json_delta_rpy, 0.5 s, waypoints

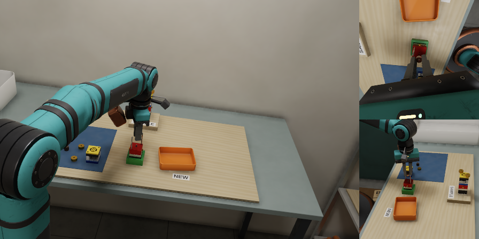R 620 -36 943, 0 0 -100, -85 -53 0, 15. Camera -322 -348 1652, 83 15 -53, 26 -96 13

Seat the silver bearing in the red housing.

{"arm": {"position": {"x": 0.4, "y": -0.1, "z": -17.4}, "rotation": {"roll": 0.2, "pitch": -0.1, "yaw": 0.2}, "grip": 0.00}}
